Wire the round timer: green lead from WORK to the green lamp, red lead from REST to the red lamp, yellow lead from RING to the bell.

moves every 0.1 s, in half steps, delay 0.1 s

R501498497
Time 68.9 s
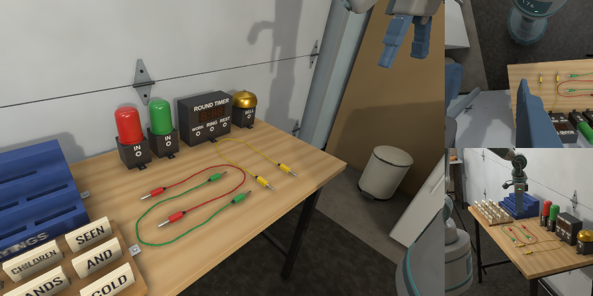C533 R603531398500600499405500468090e633422320

R501502497
R501512497e499514503
R499526498e499530503
R499538498e499542503
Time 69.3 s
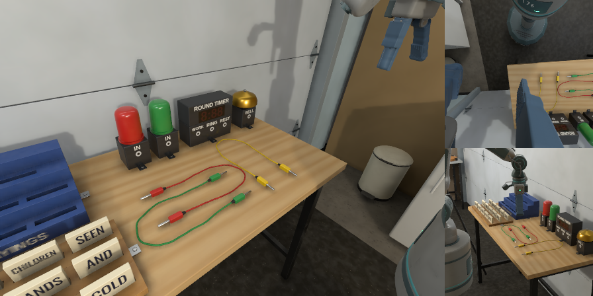C533 R603533398500600499405500468090e633423320

R502548499e497544505
R501548497e497544505
R501546497e499542504
R501542497e499542503
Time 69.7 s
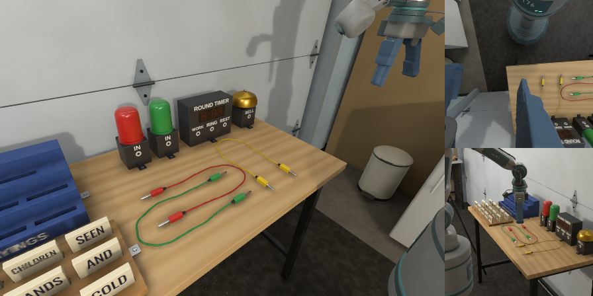C533 R603543398500600499405500468090e632432321

R501540497e499542503
R501538497e500542500
R499536498e500542500
R501538497e501542502
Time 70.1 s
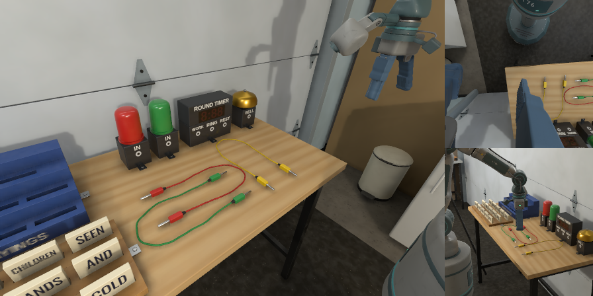C533 R603552398500600499405500469090e632441321

R501540497e499542503
R501540497e499542503
R499536498e500542500
R499526498e501542496
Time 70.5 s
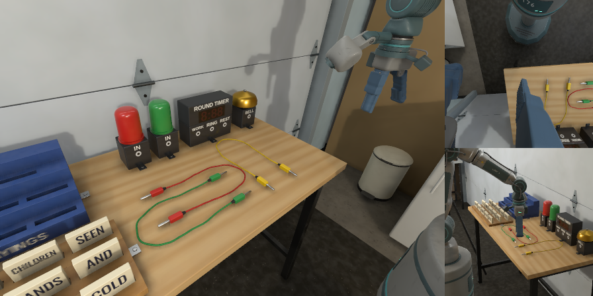C533 R603561398500600499405500469090e632450321

R501512497e501526497
R502500499
hold
hold
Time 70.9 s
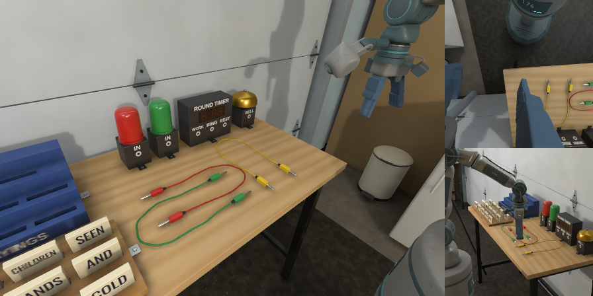C533 R603563398500600499405500468090e633455320

hold
hold
B505504500
B515512500
B526521500
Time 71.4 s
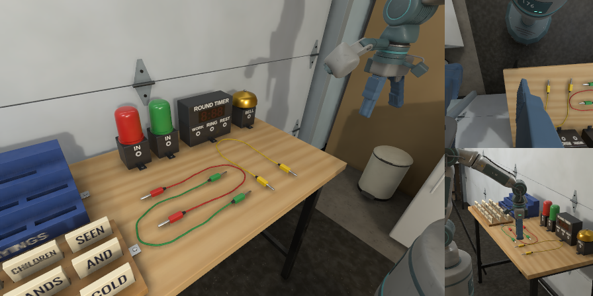C533 R603564398500600500405500468090e632455321

B530524500
B525521500
B514512500
hold
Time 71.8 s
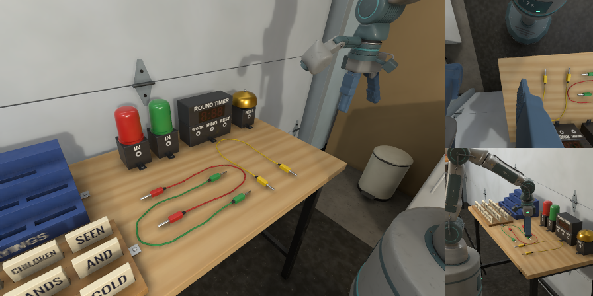C533 R590564407500600499405500468090e620455328

hold
hold
hold
hold
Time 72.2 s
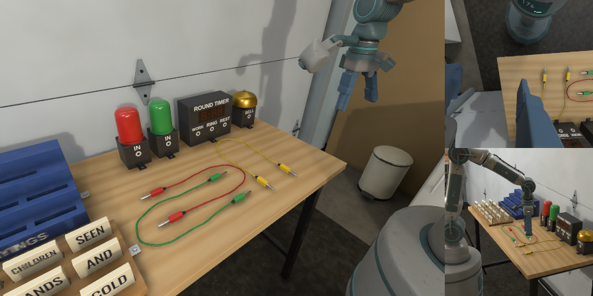C533 R589564407500600500405500469090e619455329

hold
hold
R486504490500502500460
R469512481503506501460
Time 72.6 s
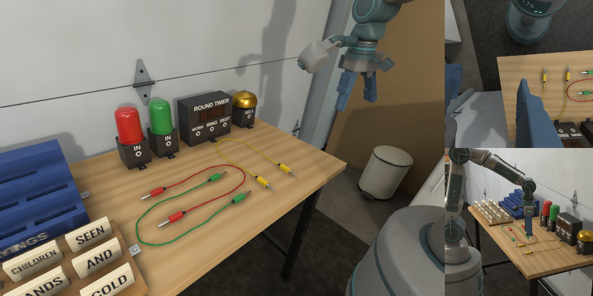C533 R589564407500600499405500469090e619455329

R442524468505516503460
R420534454508528506460
R406540448511536507478
R403542445513542506500
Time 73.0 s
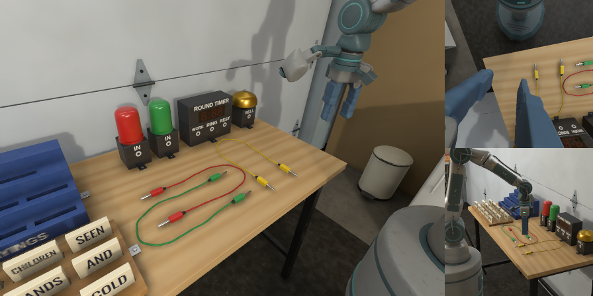C533 R575570400498600504401499483040e617455328

R406540448513544506500
R411538451513544506500
R418536455513544506500
R425534457514542506500
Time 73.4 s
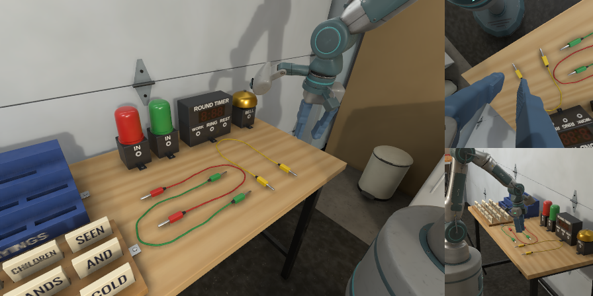C533 R556579389499599514401496516029e611456328

R428534458514540504500
R428536458513542502500
R421540456513544500500
R416544453513544500500
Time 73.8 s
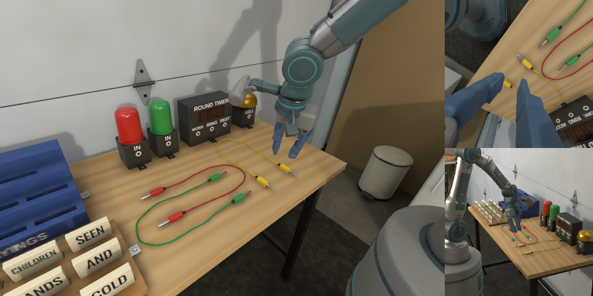C533 R540587381504597524411492545029e599459330

R415548450512544498500
R415550450511542496500
R422548454510534497500
R437544461508526498500
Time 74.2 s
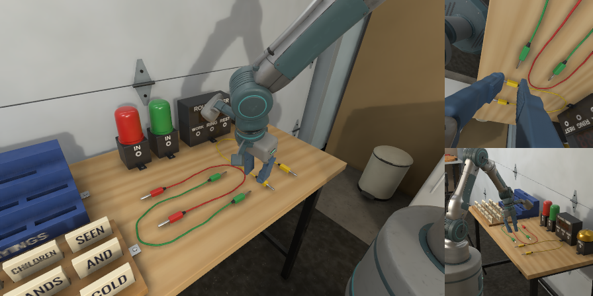C533 R521598370516594530429490570029e577468330

R462534474504514501500
R481522487501506502500
R494510496
hold
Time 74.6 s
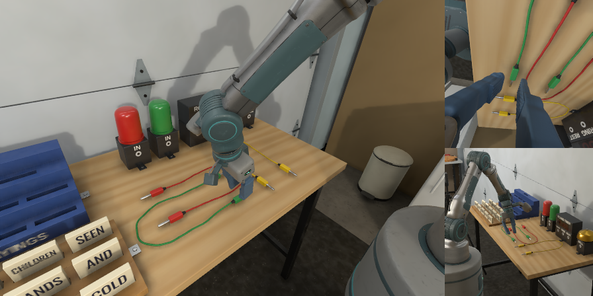C533 R513605366520593531437488576029e564475329

hold
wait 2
R502496499
R504494499
R504494499
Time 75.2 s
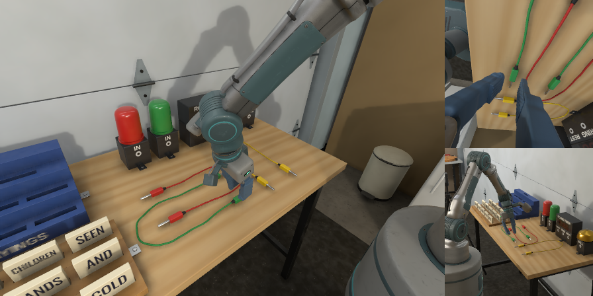C533 R513605366519593530436488576029e564476329

hold
hold
R502508499
R503522501
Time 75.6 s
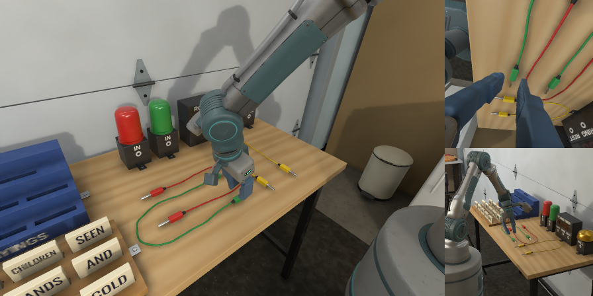C533 R513605366519593530436488576029e564475329

R503532501
R503536501500502500500
R502532499
R502524499
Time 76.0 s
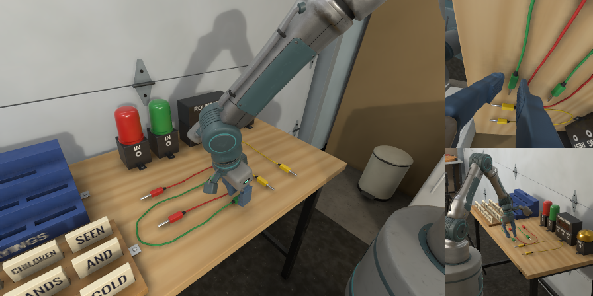C533 R513612366520593530437488577029e560479330

R502514499
R504508499
hold
hold
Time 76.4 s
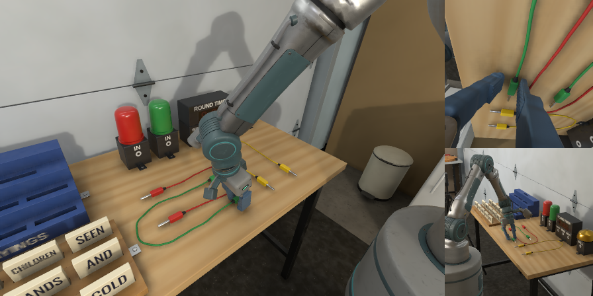C533 R513615366519593530437488577029e558481331

R502498499501500502471
hold
hold
hold
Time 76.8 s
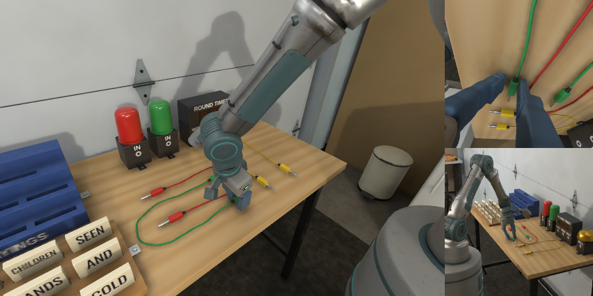C533 R513615366519593531437488577017e558481331

hold
hold
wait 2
R502492499
R501480502500496500500
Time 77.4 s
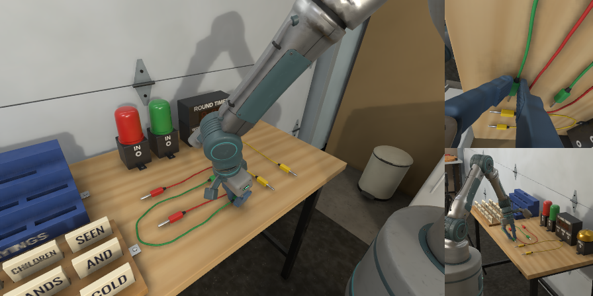C533 R513615366519593531437488577013e558481331

R498450513497484503500
R494424527494468506500
R489428545490452509500
R485448557489442510500
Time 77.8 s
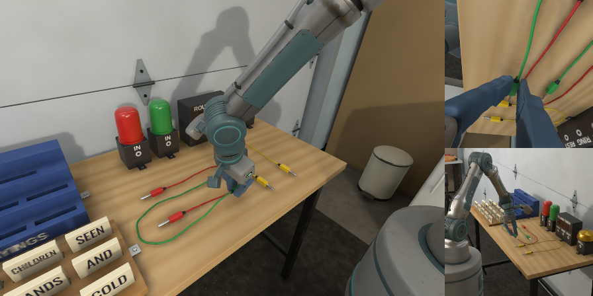C533 R512606369513594530428488569013e565475331

R482468561490442507500
R483476558491442505500
R484484555494442502500
R485488557497442503500
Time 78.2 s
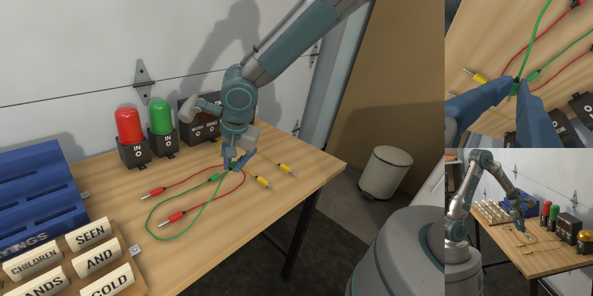C533 R508599382497597524407488534013e574471337

R485494557501440502500
R484496560504438501500
R479500566509438501500
R477504566511438503500
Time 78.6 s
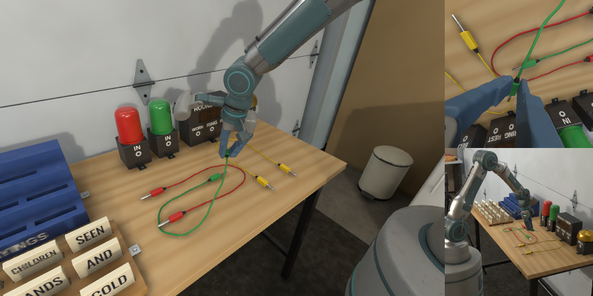C533 R504597394486597520401488490013e575473344

R473510567512440505500
R471514568514444506500
R470518562513456506500
R471520553509468508500
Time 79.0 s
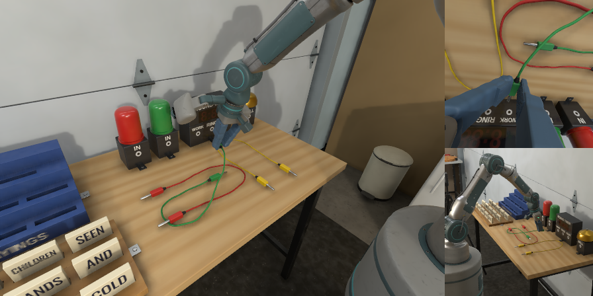C533 R498600409475595519416488448013e573478353

R478518536506482504500
R486512521
R494502506
R500498500
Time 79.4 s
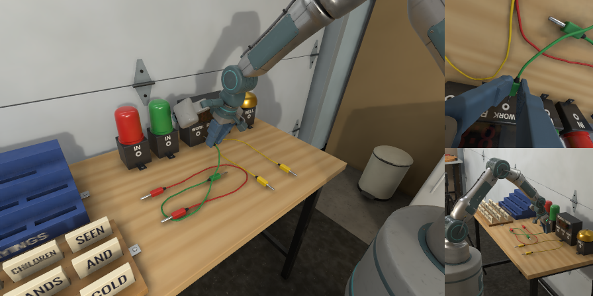C533 R493604418469593518425488435013e569483359

R502496499
hold
R500498500
R494496508498498501500
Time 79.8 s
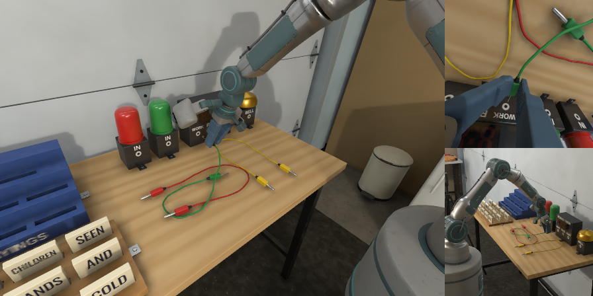C533 R492605418469593519425488435013e569484359

R489496518497496499500
R486498523497496499500
R486500521
R488496516
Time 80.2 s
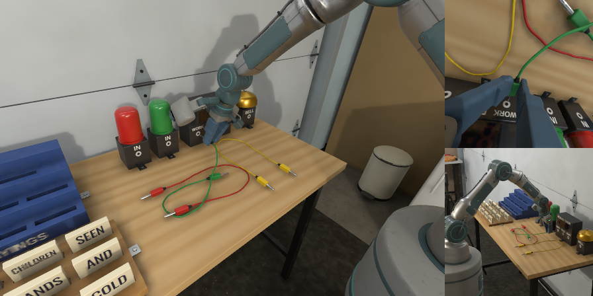C533 R490605421469594517426488434013e568487362

R491496511
R496496506
R501496502
hold
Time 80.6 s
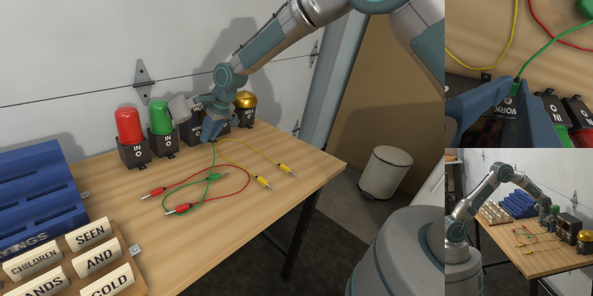C533 R487605424469594516426487434013e566489363

hold
R496496506
R492496513
R487498519
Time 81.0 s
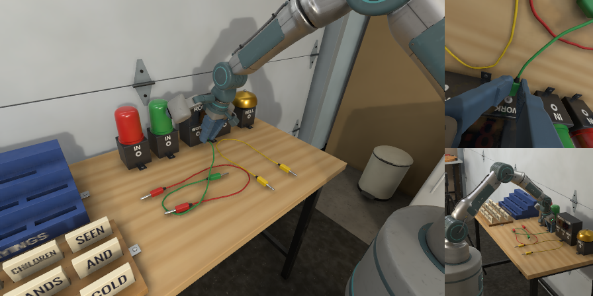C533 R487605425469594516426487434013e566489363

R487498519
R486498521
R486498521
R482498523
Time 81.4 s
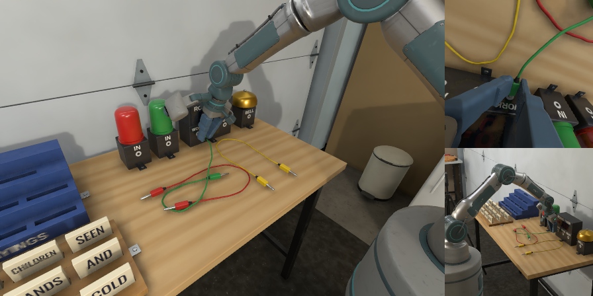C533 R485605428470594516426487434013e564492365

R485496519
hold
hold
R496496506
R501496502503500501516
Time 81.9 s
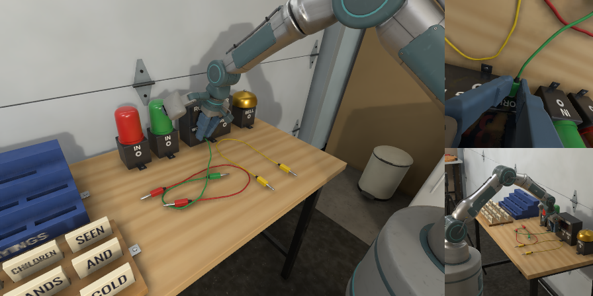C533 R483605429470594515426487434013e563494367

hold
hold
R502496499
R505494496
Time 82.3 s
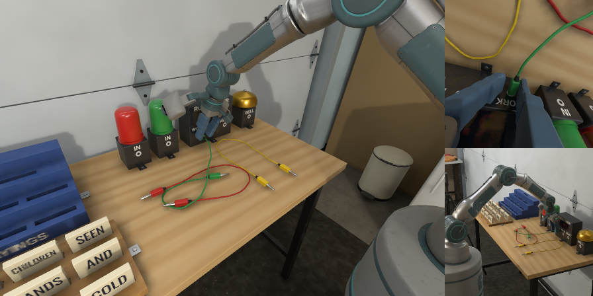C533 R483605430470594516426488434029e563494366

R505488496
R506480494
R509468489
R511456482500504500500
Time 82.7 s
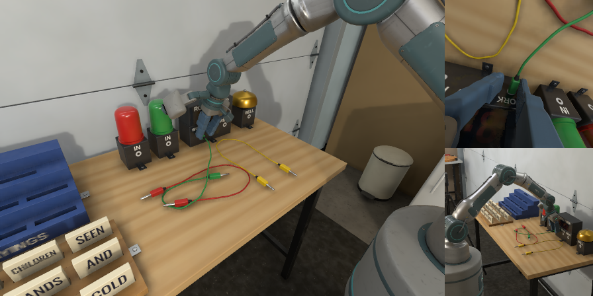C533 R483603429470594516426488434029e564492365

R516450465495522497500
R521454447489544493500
R520468439487558492500
R518484439486562494500
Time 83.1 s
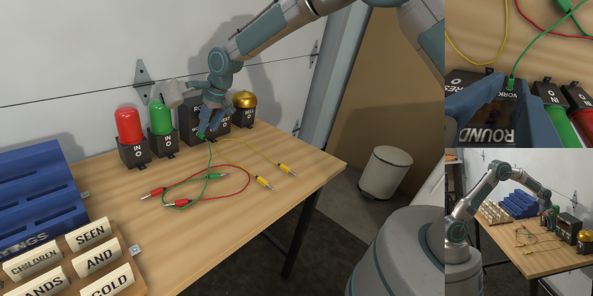C533 R486594422475595517416487447029e567485359

R516496445488562495500
R517500448491564497500
R515504449496564499500
R515506449500564500500
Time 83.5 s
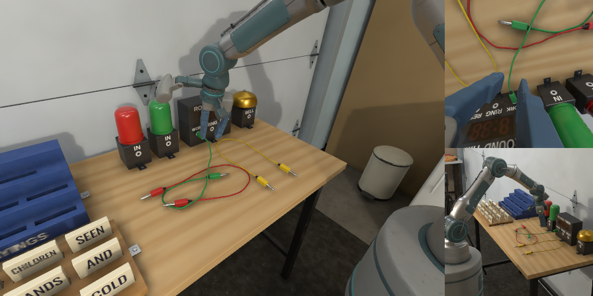C533 R490593410487597518401488492029e567482353

R514508451506564500500
R514510451508564498500
R515514449511562494500
R517518448512562492500
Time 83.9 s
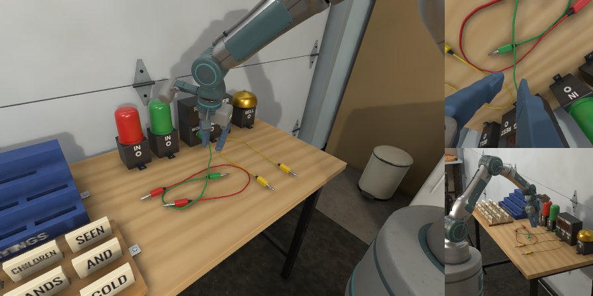C533 R493595400497597525408488538029e564481346

R516524451514556491500
R513526456511546490500
R511524469506530494500
R509520482503516497500
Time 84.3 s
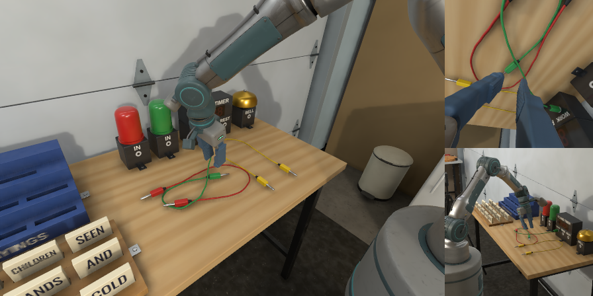C533 R495600390515594531430488571029e557484341

R506510492
hold
hold
hold
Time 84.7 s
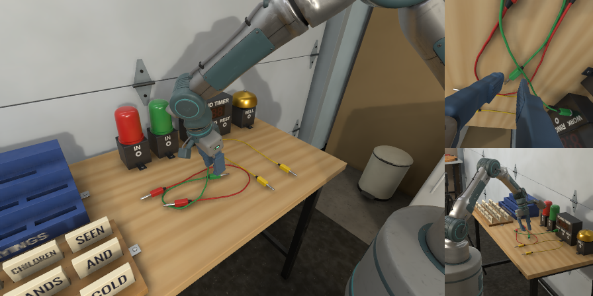C533 R496603388518593531435488575029e555486340

R507502502500508500500
R512508505500518500500
R517514507500528500500
R520514510500536500500
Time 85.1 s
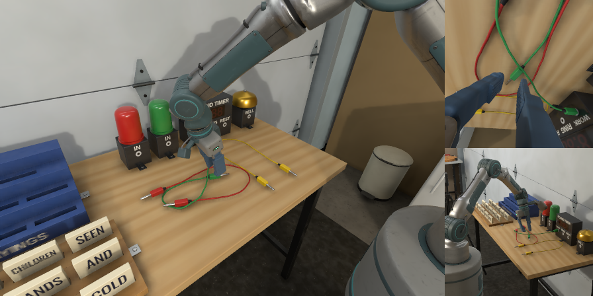C533 R497605388521593529442488581029e555487341

R522514510500538500500
R520514510500536500500
R517516507500532500500
R514518506500526500500
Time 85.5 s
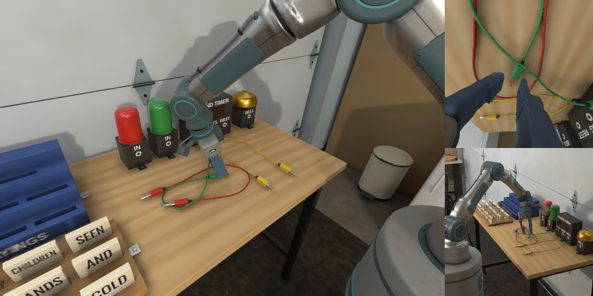C533 R501609391528593522466488593029e553491345

R509520503500514500500
R506520500
R502514499
R499508498
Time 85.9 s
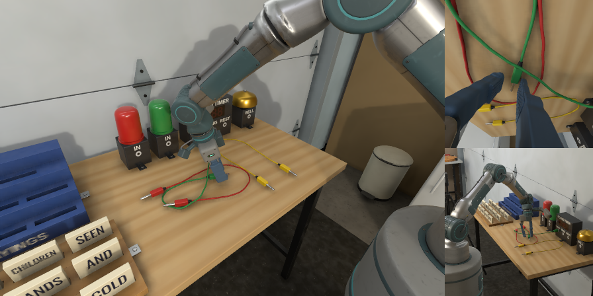C533 R503613391530593520475488596029e551494347

R490504495
R479500492
R474496491
R475496493
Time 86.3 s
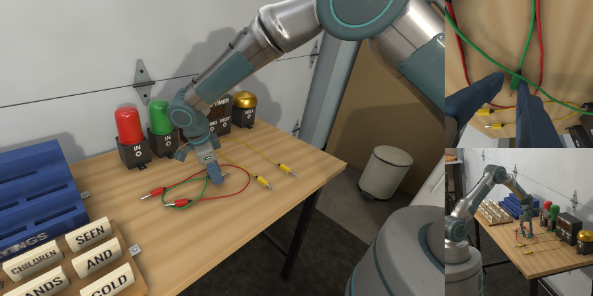C533 R499614391530593520474488596029e549496347

R486500494
R497502497
hold
R502498499
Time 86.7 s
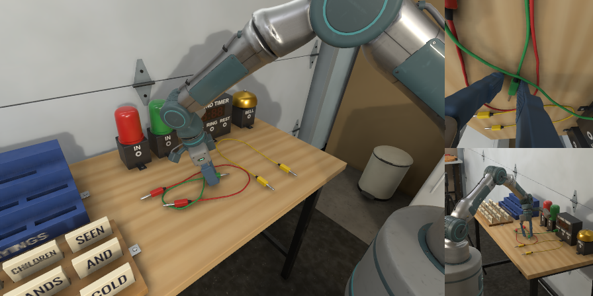C533 R496615390530593520474488596029e547499347

R501498497500500500471
hold
hold
hold
hold
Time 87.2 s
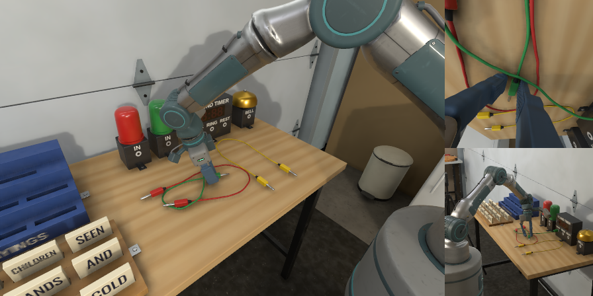C533 R496615390530593520474488596014e547499347

hold
hold
hold
R502488499
R502478499501496502500
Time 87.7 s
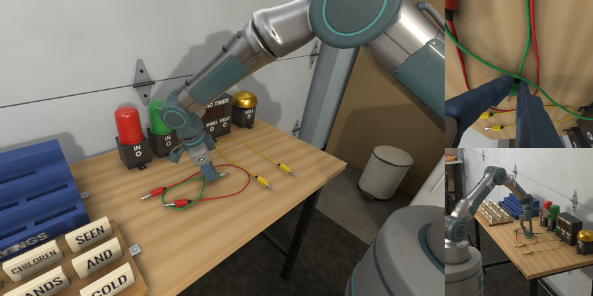C533 R496615390530593520474488596013e547499347

R500460500497480505500
R496446499496462508500
R491444499495448512500
R486454496494440513500
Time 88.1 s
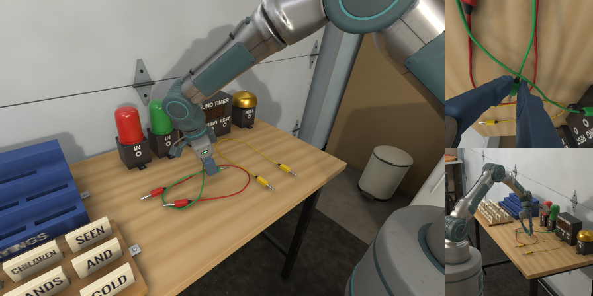C533 R496608390525594522461489591013e551492345

R482464495491436511500
R480468496492434509500
R478472497494434506500
R474478498494434506500
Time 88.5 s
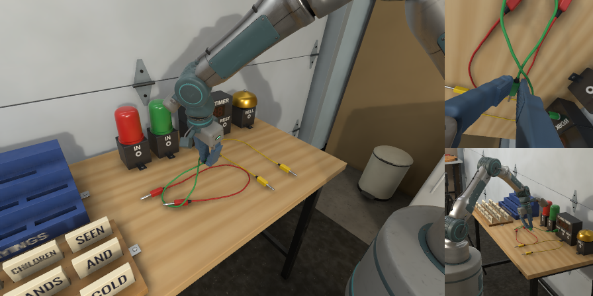C533 R492600389506597524424489564013e559483342

R470486499497434503500
R469490502499434503500
R470496503503434501500
R471500507504434501500
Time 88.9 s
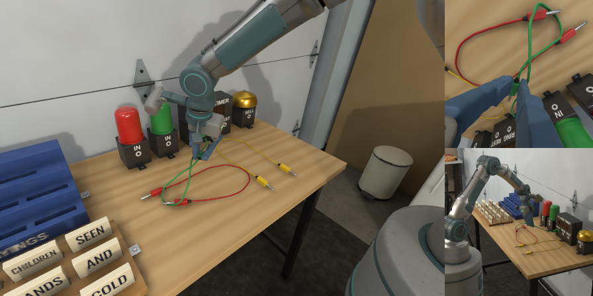C533 R485597389493597521403488521013e562481342

R471504509509436501500
R472508511509436503500
R471512514512436505500
R470514518513440506500
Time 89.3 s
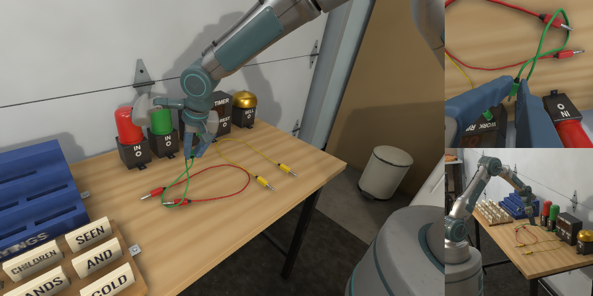C533 R478599391482596520405488473013e561483344

R473516521511450507500
R476516524508460506500
R480514523505476503500
R487510517
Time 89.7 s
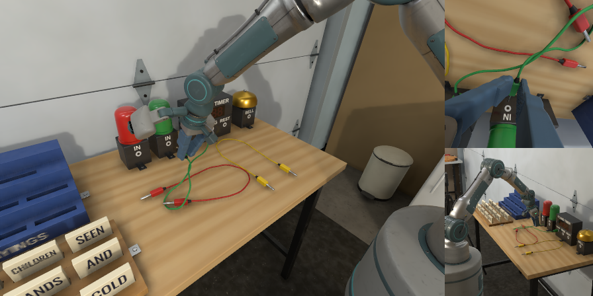C533 R472603396470594518422488438013e559486348

R494504508
hold
hold
hold
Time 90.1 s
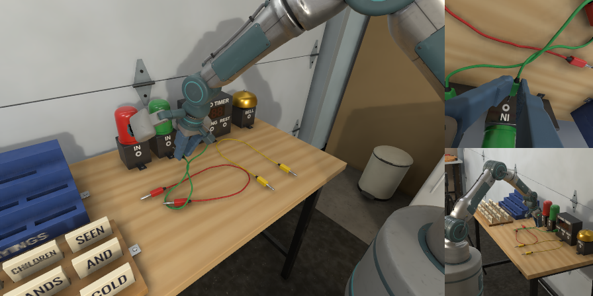C533 R470605399469593518425488435013e557489350

R494496508500498500500
R485496518500496500500
R482496523
R486496521501498502500
